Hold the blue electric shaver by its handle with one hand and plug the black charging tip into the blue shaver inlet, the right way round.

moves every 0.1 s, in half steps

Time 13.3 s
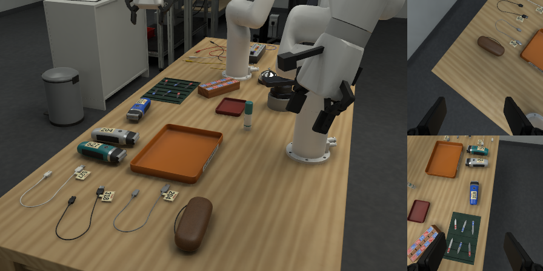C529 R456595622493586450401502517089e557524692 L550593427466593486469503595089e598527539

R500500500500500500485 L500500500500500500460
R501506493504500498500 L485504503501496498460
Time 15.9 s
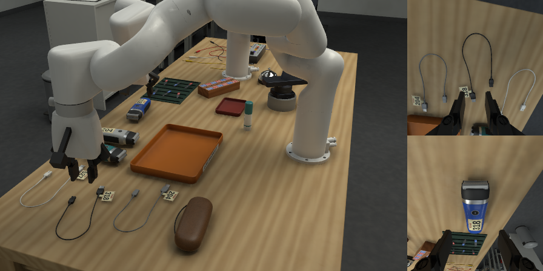C529 R451642578507594533402500521074e508542634 L434640450500600501401499516034e534547481

L433542513504484498500
L450530508503488500500
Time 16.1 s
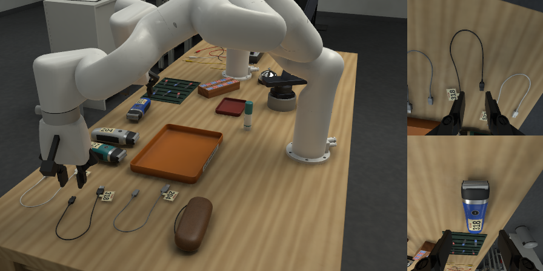C529 R451642578507594533402500521074e508542634 L427644451500600503401500511034e527555481

L464522507502492501500
L477514502500494500500
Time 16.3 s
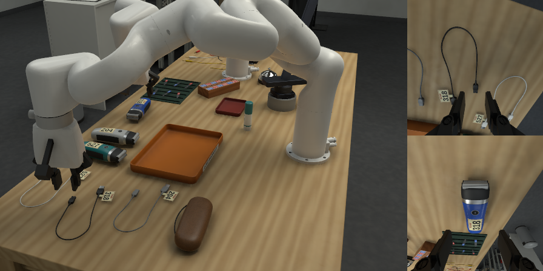C529 R451642578507594533402500521074e508542634 L424646451500600503400500508034e524560481

L489506501
L494502501
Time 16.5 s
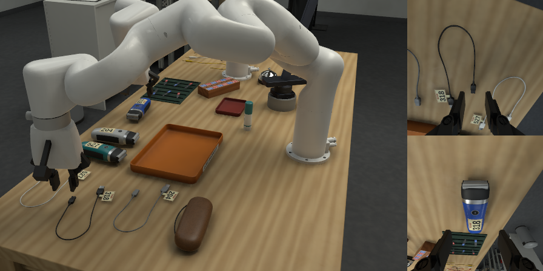C529 R451642578507594533402500521074e508542634 L423646452501600503400501507034e522562482

L498500499
hold
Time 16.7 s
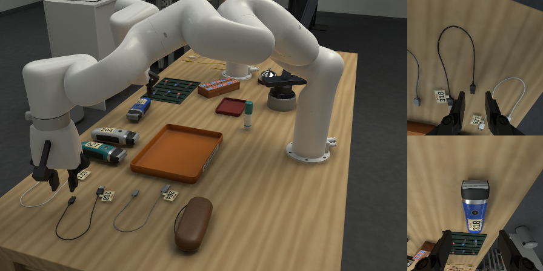C529 R451642578507594533402500521074e508542634 L423647452501600503400501507034e522562482

hold
hold
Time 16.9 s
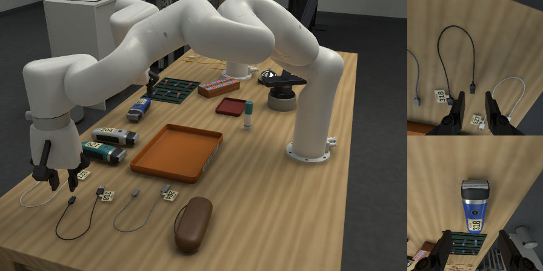C529 R451642578507594533402500521074e508542634 L423646452501600503400500507034e522562482

hold
R502502501 L500502500
R502518504 L503514500500502500500
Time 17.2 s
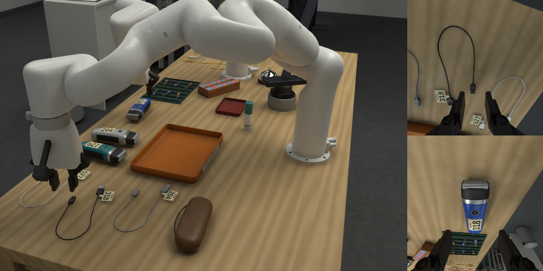C529 R451642578507594533402500521074e508542634 L423646452501600503400500507034e522562482

R501536506 L504528498500506500500
R501554508 L507544498500508500500
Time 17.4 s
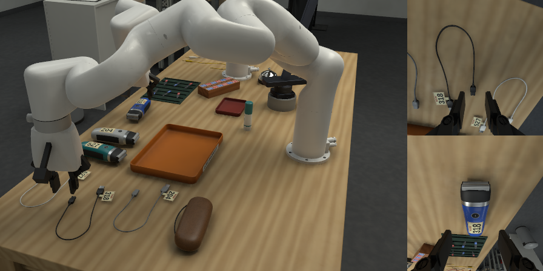C529 R451645579507594533402500521074e508542634 L424649452501600503400500509034e522562481

R501558508500502500500 L505546497500506500500
R502550507 L504540498
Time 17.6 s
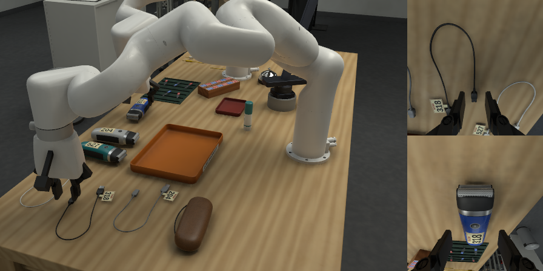C529 R451651579508594533402500521074e506544633 L424654451501600503401500512034e522564481

R502538504 L503532500
R502524501 L500518500
